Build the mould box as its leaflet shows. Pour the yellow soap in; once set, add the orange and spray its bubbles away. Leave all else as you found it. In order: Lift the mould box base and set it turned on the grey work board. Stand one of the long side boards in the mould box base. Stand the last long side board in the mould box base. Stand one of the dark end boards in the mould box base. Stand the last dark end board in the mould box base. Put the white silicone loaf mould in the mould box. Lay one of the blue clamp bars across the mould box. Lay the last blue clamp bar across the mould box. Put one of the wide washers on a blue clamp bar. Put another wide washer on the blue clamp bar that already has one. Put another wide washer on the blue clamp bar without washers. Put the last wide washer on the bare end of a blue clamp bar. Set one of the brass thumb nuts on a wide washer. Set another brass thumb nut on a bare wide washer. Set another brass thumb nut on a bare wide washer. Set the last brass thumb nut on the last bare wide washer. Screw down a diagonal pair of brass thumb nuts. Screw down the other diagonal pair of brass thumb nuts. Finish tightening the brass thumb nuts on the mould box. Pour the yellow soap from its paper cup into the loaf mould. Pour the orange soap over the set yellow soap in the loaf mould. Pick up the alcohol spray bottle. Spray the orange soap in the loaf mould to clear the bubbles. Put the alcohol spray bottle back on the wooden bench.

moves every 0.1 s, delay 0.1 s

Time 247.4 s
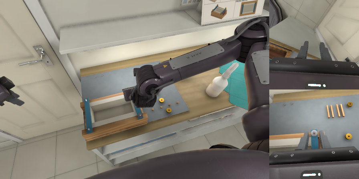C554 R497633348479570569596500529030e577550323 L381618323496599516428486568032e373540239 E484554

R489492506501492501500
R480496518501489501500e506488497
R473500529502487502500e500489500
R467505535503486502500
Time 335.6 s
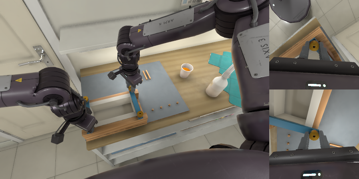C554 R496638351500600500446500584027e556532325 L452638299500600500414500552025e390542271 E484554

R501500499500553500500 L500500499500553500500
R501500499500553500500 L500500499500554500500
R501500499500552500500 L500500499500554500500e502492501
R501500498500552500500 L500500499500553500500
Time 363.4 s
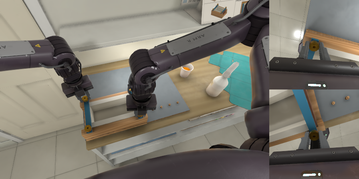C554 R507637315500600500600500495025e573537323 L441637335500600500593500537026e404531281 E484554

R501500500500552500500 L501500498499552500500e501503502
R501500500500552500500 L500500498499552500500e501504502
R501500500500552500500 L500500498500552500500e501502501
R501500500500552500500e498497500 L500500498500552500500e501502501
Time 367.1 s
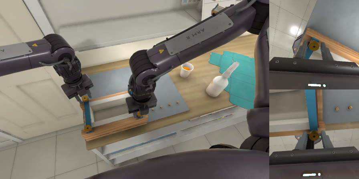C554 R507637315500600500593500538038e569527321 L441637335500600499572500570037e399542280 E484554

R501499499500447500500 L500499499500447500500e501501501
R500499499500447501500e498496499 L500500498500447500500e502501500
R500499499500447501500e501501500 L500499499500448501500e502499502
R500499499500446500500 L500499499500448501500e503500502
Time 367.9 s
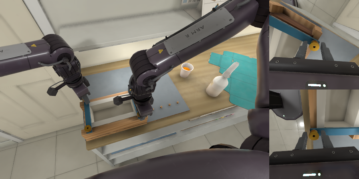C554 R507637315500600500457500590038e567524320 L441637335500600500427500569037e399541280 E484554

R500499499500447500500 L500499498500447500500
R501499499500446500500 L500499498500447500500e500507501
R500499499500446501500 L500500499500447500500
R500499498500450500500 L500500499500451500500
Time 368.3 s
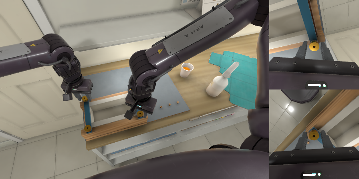C554 R507637315500600500405500530038e566522320 L441637335500600500400500495037e399542280 E484554

R501499499500470500500e492491497 L500499499500470500500
R500499499500490500500 L500499498500490500500
R501500499
R501500499501500500462 L501500499500500500462
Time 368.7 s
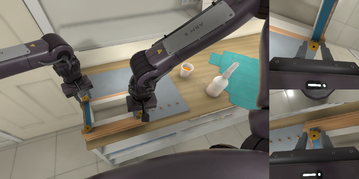C554 R507637315500600500402500482038e563518319 L441637335500600500414500450037e398546279 E484554

hold
R500499499
hold
hold
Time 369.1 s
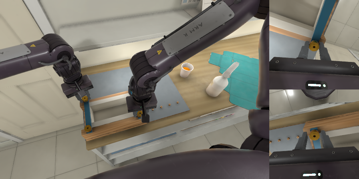C554 R507637315500600500402500482036e563518319 L441637335500600500414500449026e398546280 E484554

hold
hold
hold
R500500499500523500500 L500499499500523500500e504490502
R500500499500545500500 L500499499500545500500e506480502
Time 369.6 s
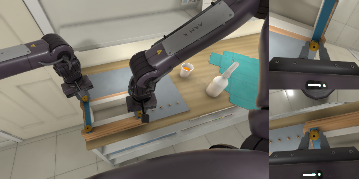C554 R507637315500600500401500487026e563518319 L441637335500600500411500454025e398546280 E484554

R500500499500553501500 L500499499500552500500
R500500499500553501500 L500499499500552500500e506487502
R500500499500553500500 L500499499501552500500
R500500499500554500500 L501499498501553500500
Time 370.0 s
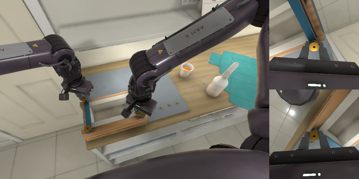C554 R507637315500600500421500562026e566523320 L441637335500600500405500530025e400539280 E484554

R500500499500554501500 L501499498500553500500
R500500499500553501500e505509502 L501499498500552500500
R500500499500553500500 L501499498500552500500
R500500499500553500500 L501499498499553500500
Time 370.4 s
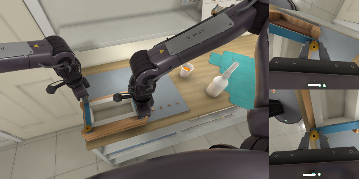C554 R507637315500600500491500600026e569528321 L441637335500600500455500589025e402534280 E484554

R500500499500554500500 L501499498500553500500
R500500500500554500500 L501499498500552500500e503499502
R500500500500553500500 L501499498499552500500
R500500500501553500500e502508501 L501499498499552500500e501502502
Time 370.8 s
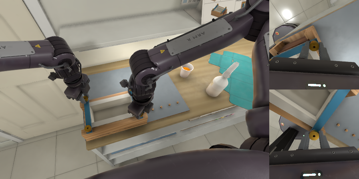C554 R507637315500600500567500574026e571533322 L441637335500600500533500594025e404531281 E484554

R500500500501553500500 L501499498500553500500e499505501
R500500500500553500500 L501499498499553500500
R500500500500554500500 L501499498499552500500e502502502
R500500500500554500500 L501499498500552500500
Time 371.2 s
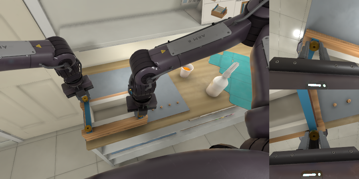C554 R507637315500600500600500502026e573537323 L441637335500600500591500541025e405530281 E484554

R501500500500553500500e501507501 L500499498499552500500e502502502
R501500500500553500500 L500499498499553500500
R501500500500554500500 L500499498500553500500e502502502
R501500500500554500500e498501501 L500499498500552500500e499505500
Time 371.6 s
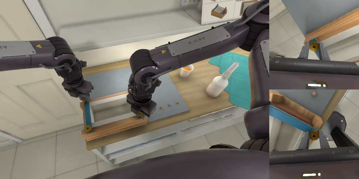C554 R507637315500600500570500429026e574540323 L441638335500600500593500463025e405530281 E484554

R501500500500554499500e497495500 L500499498500552500500e501503502
R501500500500553500500 L500499498500553500500e501504502
R501500500500553500500 L500499498500553500500
R501500499500553500500e498498500 L500499498500552500500e503500502
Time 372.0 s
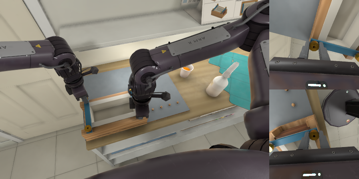C554 R507637315500600500496500400026e575541323 L441637335500600500538500407025e404531281 E484554

R501500499500554500500e496494500 L500499498500552500500
R501500499500554500500 L500499498500552500500
R501500499500553500500 L500499498500553500500
R501500499500549500512e502507501 L500499498500549500513
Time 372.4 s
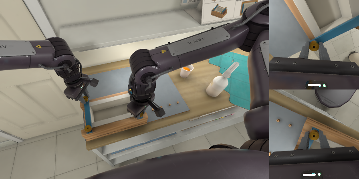C554 R507637315500600500424500435026e574541323 L441637335500600500460500408025e406528281 E484554

R501500499500531500500 L500499498500530500500
hold
hold
L500499499500500500500
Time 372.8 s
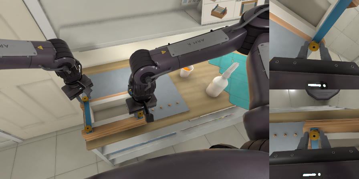C554 R507638315500600500406500467037e575543323 L441638335500600500429500429037e408525281 E484554

hold
hold
R500499499500500500500
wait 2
R500500498500478500500 L500499499500478501500
R500500498500455500500e497494500 L500499499500455501500
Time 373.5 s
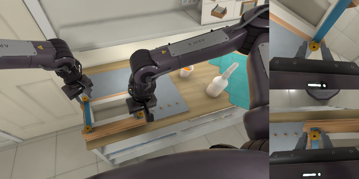C554 R507638315500600500406500467038e575543323 L441638335500600500429500429038e408525281 E484554

R500499499500447500500 L500500499500448500500
R499498499500447500500e496491500 L500500498500448500500
R499499499500447500500 L500499498500447500500
R500499499500446500500 L500499499501447500500
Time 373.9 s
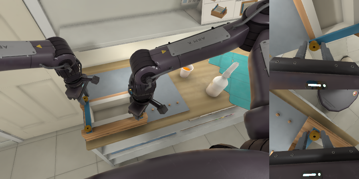C554 R507638315500600500453500412038e574540323 L441638335500600499495499400038e405531281 E484554

R501500499500446500500e495491499 L500500499500448500500
R500499499501447500500 L500499499500448500500
R500499499501447500500 L500499499500448501500
R500499499500447500500e495491499 L501499499500448501500
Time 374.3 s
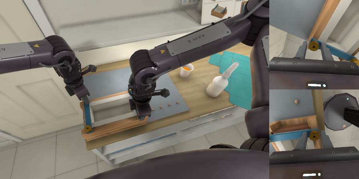C554 R507637315500600500532500405038e572536323 L441637335500600499568499427038e401537280 E484554

R500499499500447500500 L501499499500447500500
R501499499500447500500 L500499499500447500500e500506501
R500500498500446500500 L500500498500448500500e501502501
R500499499500446500500 L501499499501448500500e503499502
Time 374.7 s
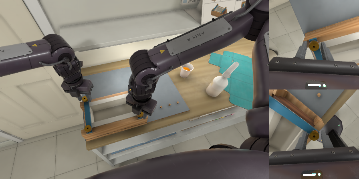C554 R507637315500600500591500458038e571532322 L441637335500600499600500499038e400541280 E484554

R500499499500447500500 L500499498500447501500e501501501
R501499499501447500500e493489498 L500499499500447500500e502503501
R500499499501447500500 L500500499500448500500e501501501
R500499499500447500500 L500499499500448500500e501501501
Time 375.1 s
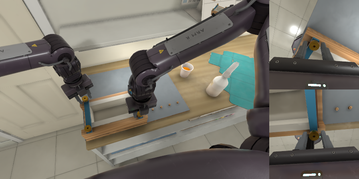C554 R507637315500600500592500538038e568527321 L441637335501600499570500571038e399541280 E484554

R500500499500447500500 L500499499500447500500e503499502
R500500499500447500500e498498500 L500499499500447500500
R500499499500446500500 L501499499500448501500e502501502
R501499499500447500500e498498499 L500499498499448500500e502502502
